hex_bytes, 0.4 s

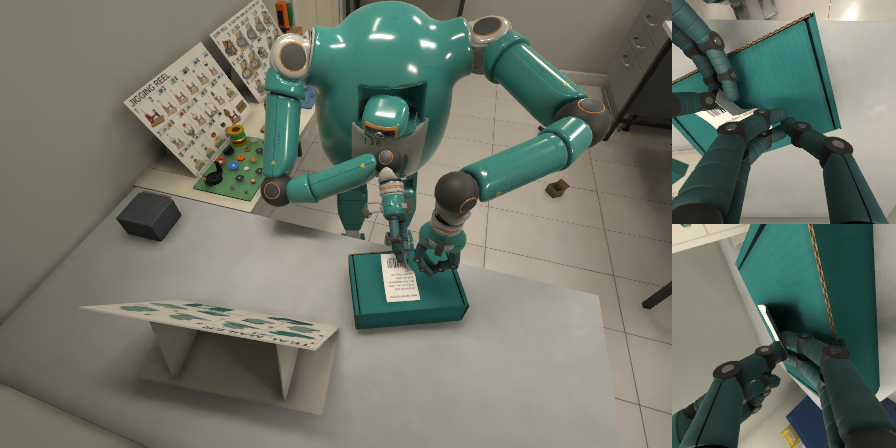R 125 690 470, 8 55 -83, 27 79 54, 0, tips 0 -6 144, 12 4 146, -12 3 146. L 189 665 421, 0 100 0, 93 0 -36, 0, tips 0 5 144, 12 -4 146, -12 -3 146. Base. Camera 1580, -3 77 64, 100 4 0

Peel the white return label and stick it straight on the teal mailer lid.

8317F47FA80E823825FFF8008008008008008008008008006E96B888E800800800FFF800800800800800800800800800800800800
